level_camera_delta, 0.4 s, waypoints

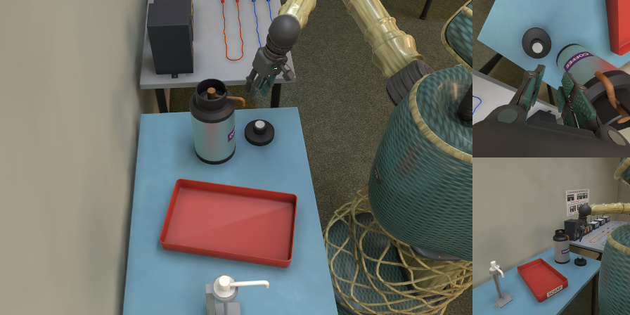R 63 967 979, -29 96 4, -83 -23 -52, 33. Camera 1198, 0 81 59, 100 0 0

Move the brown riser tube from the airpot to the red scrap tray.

R468432487490533493500
